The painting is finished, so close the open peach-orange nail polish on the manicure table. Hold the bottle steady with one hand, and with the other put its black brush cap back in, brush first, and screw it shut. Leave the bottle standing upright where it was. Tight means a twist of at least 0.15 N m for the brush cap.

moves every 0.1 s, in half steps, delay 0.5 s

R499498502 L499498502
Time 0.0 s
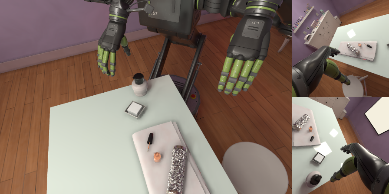C551 R467605375500600501454501411096t515488623i521606624m504606625r487607622l472604602e416562443 L546585335499600500546500589096t515512623i521394624m504394625r487393622l472396602e613582382

hold
Li501500500r500511501l500502501
Li502500500m501500500r500542494l502524507
Li502500500m502500500r502564467l506554496
Lr503552448l507562468
Lr502523455l504538454
Lr501503476l502512463
Ll500500484
Lr500500497l501500495
Lr500500498
Ri501500500r500489501l500498501
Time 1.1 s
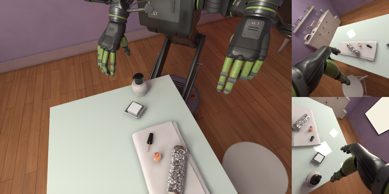C551 R467605375500600501454501411096t515488623i521606624m504606625r487607622l472604602e416562443 L546585335499600500546500589096t515512623i523394624m506394625r490460575l478462577e613582382

Ri502500500m501500500r500458494l502476507 Ll500500499
Rm502500500r502436467l506446496
Rm502500500r503448447l507438468
Ri501500500r502476456l504462454
Rl502488463
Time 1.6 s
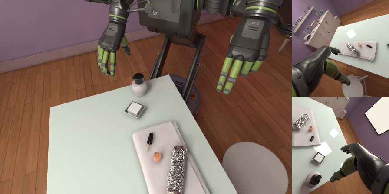C551 R467605375500600501454501411096t515488623i522605624m504606625r487600622l472603603e416562443 L546585335499600500546500589096t515512623i523394624m506394625r490460567l479461560e613582382

Rl500500484
Rr500501495l501500494
R499504502r500501496l501500498 L499502504
R499518502e500518500 L499516504e500518500
R499534504e502536499 L499532502e500536500
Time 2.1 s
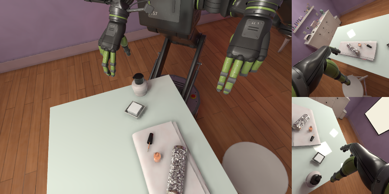C551 R467605375500600501454501411096t515488623i524605624m506606625r490539571l478539565e416562443 L546585335499600500546500589096t515512623i523394624m506394625r490460566l479461560e613582382

R499544504e501548498 L501544502e500548500
R501546502e499546498 L499546502e502546501
R501544502e499542498 L499542502e502542501
R499534502e502536499 L499534502e500536500
R499518502e502528501 L499518502e495530497
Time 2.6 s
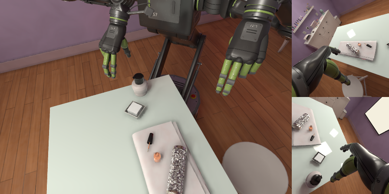C551 R467611376500600501454501411096t515488623i524605624m506606625r490540567l479539560e416566443 L546590335499600500546500589096t515512623i523394624m506394625r490460566l479461560e613586383

R499504502
hold
hold
hold
hold
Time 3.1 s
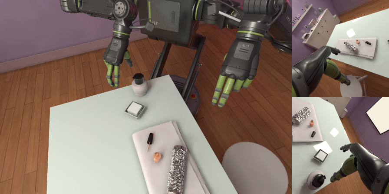C551 R467621375500600501454501411096t515488623i524605624m506606625r490540567l479539560e416577443 L546600335499600500546500589096t515512623i523394624m506394625r490460566l479461560e613597383

R497500488496500493500t500511501i500485501m500488500 L482512501491510498500t500489501i501515501m500512500
R494500472491500484500 L463524500484522494500
R491500455487500475500t500513501i500487500m500488500 L443538495475534492500t500487501i500513500m500512500
R490500443483500467500t500512500i500490500m500488500 L428548493469544492500t500488500i500511500m500512500
R489502439482500466500t500513500i500488500m500488500 L424552494468546490500t500487500i500512500m500512500
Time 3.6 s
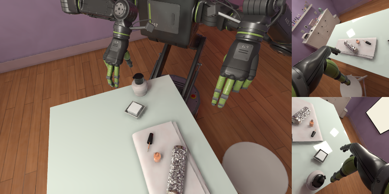C551 R467620375500600501454501411096t515488623i524605624m506606625r490540567l479539560e416577443 L546600335499600499547501588096t515512623i523395624m506394625r490460566l479461560e613597382

R490502441480500466500t500512500i500489500m500488500 L424552494467546493500t500488500i500512500m500512500
R490504441480500466500t500509500i500495500m500495500 L424552494467548493500t500489500i500512500m500512500
R492502440482500466500t500504500i500498500m500495500 L426552494466546491500t500489500i500505500m500512500
R491504438482500464500t500503500i500499500m500496500 L426554494466546491500t500491500i500505500m500505500
R493504438480500464500i500497500m500497500r500500499l500500499 L428554493467546493500t500498500m500504500
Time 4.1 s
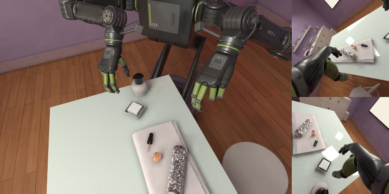C551 R467621362523597489454501411063t515507624i524584626m506587625r490540567l479539560e412585444 L531610332503597477572514568063t515493624i524417626m506413625r490460566l479461560e611603381

R491504438480502466500t500510499i500494499m500495499r500500497l500500498 L427554491467546493500i500501500m500501500
R493504440482502466500t500501500i500500499m500499500r500500499l500501500 L427556491467546493500t500496499i500503499m500505499r500500499l500499499
R493504440482500466500t500499500i500502500 L429558491467546493500t500498500i500501500m500501500r500500499l500499500
R495506439480500466500m500502500r500500501l500500501 L436558493469542492500t500495499i500503499m500502499l500500499e470520490
R506512440483500469500 L460556497480528495500t500500501i500499500m501499500r500500501l501500500
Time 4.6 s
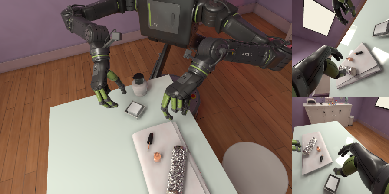C551 R465622342555579473455501411046t515516624i524576626m506578625r490540566l479539560e411598443 L508626329492584446596522520037t515479625i524428625m506427625r490460566l479461560e606611378

R518518447487502475500 L483546499491512498500t500501500
R525518464492502486500 L496528501i500498501
R526514480
R515506494498500499500
hold
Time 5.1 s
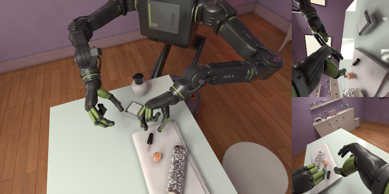C551 R465623326574556463455501411046t515517624i524577625m506577625r490540566l479539560e417610438 L492640326476570433597516482031t515476624i524431625m506430625r490460566l479461559e598618376

hold
hold
hold
hold
R501496504 L501496504
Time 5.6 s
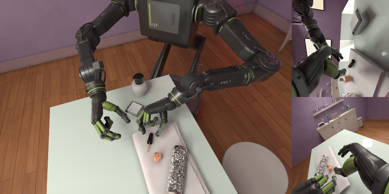C551 R470627320577550461454500411046t515517624i524577625m506578625r490540566l478539560e422614434 L492644326475569432597516481034t515478624i524429626m507429625r490460566l479461559e598620376

R502494506 L499494504
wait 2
R499498502
hold
L499504502t500497500i500502500m499501500r500500499
L499512502t500493499i500505499m499503499r500500497l500500498
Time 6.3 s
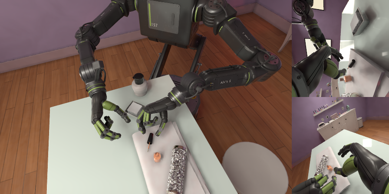C551 R470626321577550460454500411046t515517624i524577625m506578625r490540566l478539560e422614434 L492644326475569432597516481034t515478624i524429626m507429625r490460566l479461559e598619376

L499522504t500498500i500502500m500501500r500500499l500501500
L499526504500502500500t500501501i500499500m500499501r500500501l500500501
L499528502t500503501
L499524502
L499520504
L499514502
L499506502
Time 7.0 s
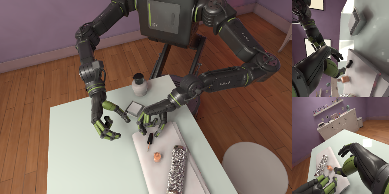C551 R470626321577550460454500411046t515517624i524577625m506578625r490540566l478539560e422614434 L492649326475570433597516480030t515476624i524431625m506430625r490460566l479461559e598621377

L499500502
hold
Lt500494500i500505500m500506500
hold
Lt500494500i500506500m500506500
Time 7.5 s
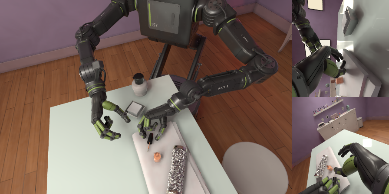C551 R470626321577550461454500411046t515517624i524577625m506578625r490540566l478539560e422614434 L492654326475570433597516480032t515477625i524430625m506429626r490460566l479461560e598624377

Lt500495500i500506500m500506500
Lt500495500i500506500m500506500
Lt500495500i500506500m500506500
Lt500495500i500506500m500506500
Lt500499499i500501499m500506499
Lt501492498i499505499m500504498r500500499
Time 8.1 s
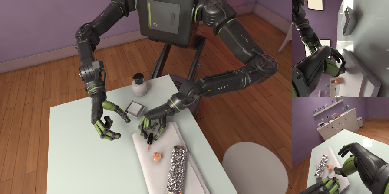C551 R470626321577550461454500411046t515517624i524577625m506578625r490540566l478539560e422614434 L492654326475570433597516480020t515471625i524435626m506436626r490460566l479461560e598624377

Lt501484495i498508497m500507496r500500497l500500498
Lt502477493i498512497m499510495
Lt502477492i498512496r500500497l501500497
Lr500500497
Lr500500497l501499497
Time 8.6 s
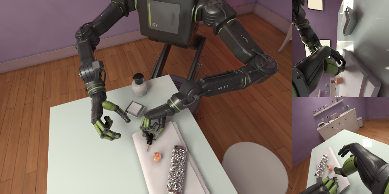C551 R470626321577550460454500411046t515517624i524577625m506578625r490540566l478539560e422614434 L492654326475570433597516480012t515468625i524441626m506443626r490460566l479461560e598624377

Lr500500497
hold
Lr500500497l500500498
hold
hold
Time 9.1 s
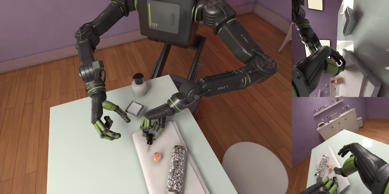C551 R470626321577550461454500411046t515517624i524577625m506578625r490540566l478539560e422614434 L492654326475570433597516480009t514466625i524441626m506442626r490460562l479461557e598624377

Lr500499498l500499498
hold
hold
L501482502r499499499l500499499
L500466500502498499500
L500446494511494503500
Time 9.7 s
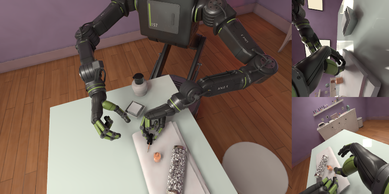C551 R470626321577550461454500411046t515517624i524577625m506578625r490540566l478539560e422614434 L492654326475570433597516480009t514466625i524441626m505442626r491459557l479459552e598624377

L501434487527490507500r500498500
L505432480540484510500
L506438476549480513500
L506442471554478514500
R501500502 L508444469554478514500
R508506500 L508444471551478513500
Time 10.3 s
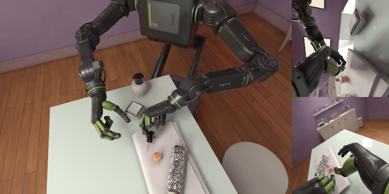C551 R470626321577550460454500411046t515517624i524577625m506578625r490540566l478539560e422614434 L492642324476578442597521488009t514466625i524441626m505442626r490458556l478458551e597619376

R517516495 L508446471553476512500
R528526490 L508458471553476512500
R533532485 L508472471552478515500
R535534484 L508486471552478515500
R535536484 L508494471553478512500
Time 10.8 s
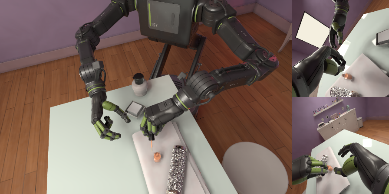C551 R471628320577550461454500411046t515517624i524577625m506578625r490540566l478539560e423614434 L494628317473594481593531521009t514466625i524441626m505442626r490457556l478458551e590612372

R536536486 L509500473551478513500
R536536486 L509500473551476513500
R536536486 L511500472553476512500
R536534486 L509502475551478513500
R528526488e537500485 L508510483538484510500
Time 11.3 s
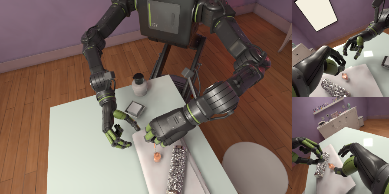C551 R479636316577550461454500411046t515517624i524577625m506578625r490540566l478539560e431618430 L496623311463591519583524551009t514466625i524441626m505442626r490457556l478458551e580609369

R519518493e526494489 L506514490525488508500
R508506498 L501510498513494503500
hold
hold
hold
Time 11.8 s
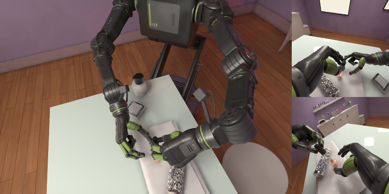C551 R489646311577550461455501411046t515517624i524577625m506578625r490540566l478539560e441621426 L498624305447569548569503572009t514466625i524441626m505442626r490457556l478458551e568606367

hold
L501498504
hold
L502498506
hold
hold
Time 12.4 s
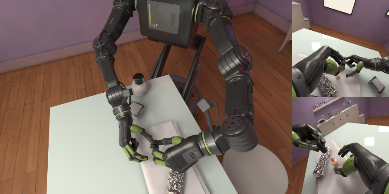C551 R490648310577550460454500411046t515517624i524577625m506578625r490540566l478539560e443620425 L498626304444566551567499574009t514466625i524441626m505442626r490457556l478458551e566606367

hold
R509502502t500501500 L499496504498500501500
R516506498t500506500i500498500m500498500l500500499 L502496506496500501500
R525512491t500502500l501500500e538492487
R526512489t500505500i500497500m500498500e546494485
R522508490t500498500i500499500
R513510496
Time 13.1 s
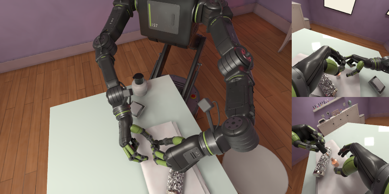C551 R490648310577550460454500411046t515517624i524577625m506578625r490540566l478539560e443620425 L498626304444566551567500574009t514466625i524441626m505442626r490457556l478458551e567606367

R506502500
hold
hold
Rt500505500i500495500m500496500
hold
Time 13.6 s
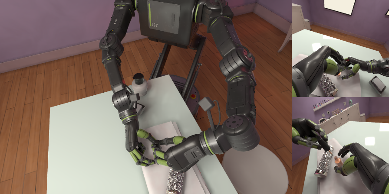C551 R496651307577550461454500411040t515520624i524575625m506575625r490540566l479539560e453620422 L499626304444566550567501574009t514466625i524441626m505442626r490457556l478458551e568607367

Rt500505500i500495500m500496500
Rt500504500i500495500m500496500
Rt500504500i500495500m500496500
Rt500504500i500495500m500495500
Rt500500499i500495500m500501500
Rt500502500i500499500m500499500
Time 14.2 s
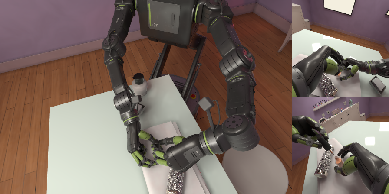C551 R496652307577550460454500411034t515523624i524570625m506572625r490540566l479539560e453620422 L499626304444566550567501574009t514466625i524441626m505442626r490457556l478458551e568607367

Rt501513497i499496498m500495498r500500499l500500499
Rt502523494i499492497m500490497r500500497l500500497
Rt503528490i498488496m500488495
Rt502526491i498487496r500500497l501500497
Rm499488496r500500497l501501497
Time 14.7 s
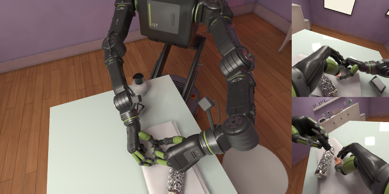C551 R496652307577550460454500411029t515524624i524565626m506569625r490540566l479539560e453620422 L499626304444566550567501574009t514466625i524441626m505442626r490457556l478458551e568607367

hold
Rr500500497l500500498
Ri499487496r500501497l500500498
hold
hold
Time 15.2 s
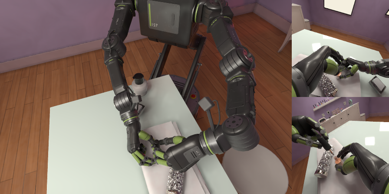C551 R496652307577550461454500411023t516528624i523565625m506567624r490540563l479539556e453620422 L499626304444566550567501574009t514466625i524441626m505442626r490457556l478458551e568607367

Rr500501498l500501498
hold
R500496506 L497496505
Rt501526491m500489496r499501499l500501499
hold
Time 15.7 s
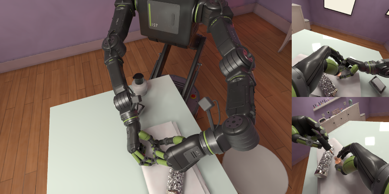C551 R496652307577550460454500411023t516527624i524564625m505567625r490541558l479540553e453620422 L499626304444566550567501574009t514466625i524441626m505442626r490457556l478458551e568607367

hold
L501500504
L502502506501500502500
L504504507499500502500
L504504507499500502500
L504506505
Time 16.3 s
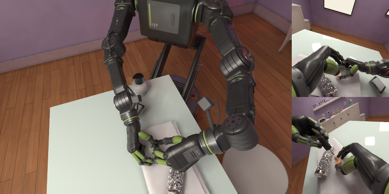C551 R496652307577550460454500411023t515527624i524564625m506567625r490542556l478542551e453620422 L498625304444566550567501574009t514466625i524441626m505442626r490457556l478458551e568607367

L501506504501500502500
L499508504
L499510504
L499510504
L499508504
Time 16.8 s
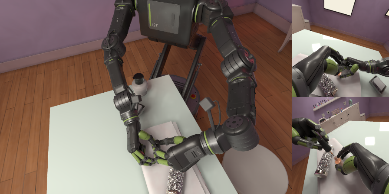C551 R496652307577550461454500411023t515527624i524564625m506567625r490542556l478542551e453620422 L499627305443566550567502574009t514466625i524441626m505442626r490457556l478458551e570609368

L499508504
L499508504
L499508504
L499508504
L499508502
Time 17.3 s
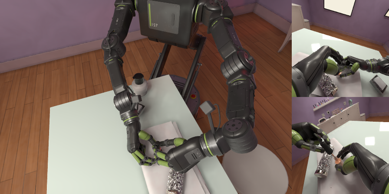C551 R496652307577550460454500411023t515527624i524564625m506567625r490542556l478542551e453620422 L499630305443565550567502574009t514466625i524441626m505442626r490457556l478458551e570611368

L499508502
L499508504
L499508504
L499504504
hold
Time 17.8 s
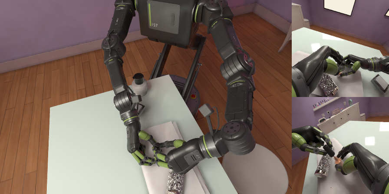C551 R496652307577550460454500411023t515527624i524564625m506567625r490542556l478542551e453620422 L499633305443565550567502574009t514466625i524441626m505442626r490457556l478458551e570613368

hold
hold
hold
hold
hold
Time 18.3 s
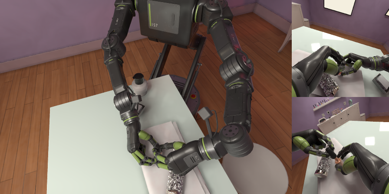C551 R496652307577550461454500411023t515527624i524564625m506567625r490542556l478542551e453620422 L499636305443565550567502574009t514466625i524441626m505442626r490457556l478458551e570614368

hold
hold
hold
hold
hold
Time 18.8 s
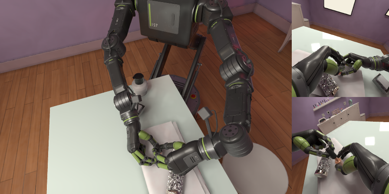C551 R496652307577550461454500411023t515527624i524564625m506567625r490542556l478542551e453620422 L499636305443565550567502574009t514466625i524441626m505442626r490457556l478458551e570614368

hold
L501498502
L501500502
L499504504
L499508504
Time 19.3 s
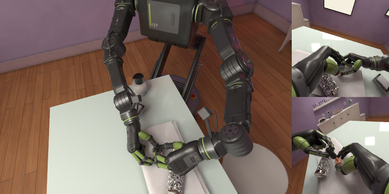C551 R496652307577550460454500411023t515527624i524564625m506567625r490542556l478542551e453620422 L499636305443565550567502574009t514466625i524441626m505442626r490457556l478458551e570614368

L499508504
L499508504
L499508504498500499500
L499508502
L499506502
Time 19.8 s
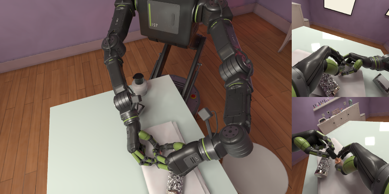C551 R496652307577550460454500411023t515527624i524564625m506567625r490542556l478542551e453620422 L499637305443565550567502574009t514466625i524441626m505442626r490457556l478458551e570614368

L499504504
hold
R499496504 L499496504
L499496504
hold
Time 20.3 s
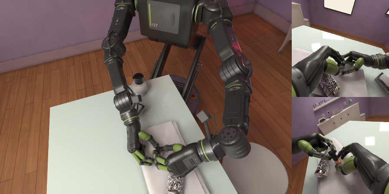C551 R496652307577550461454500411023t515527624i524564625m506567625r490542556l478542551e453620422 L499640304443566549567503574009t514466625i524441626m505443626r490457556l478458551e569615368

hold
hold
hold
hold
hold
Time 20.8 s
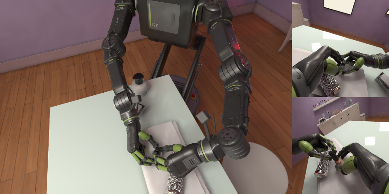C551 R496652307577550460454500411023t514527624i524564625m506567625r490542556l478542551e453620422 L499640305443566549567503574009t514466625i524441626m505443626r490457556l478458551e569615369

hold
Lt501489497i499506498m500506498
Lt501500500i500501500m500501500
Lt500502500i500498500m500498500
Lt500504500i500496500m500495500
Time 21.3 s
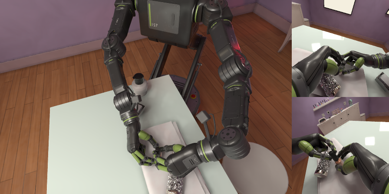C551 R496652307577550460454500411023t514527624i524564625m506567625r490542556l478542551e453620422 L499640305443566549567503574009t514466625i524441626m505443626r490457556l478458551e569616369

Lt500509499i500489499m500488499r500501502l500501501
Lt500511499i499489499r500500504l500500503
Lt501506499i499493499r500501504l500501504
Li499499500m501498500l501503504
Lt500499500r500503504l501502505
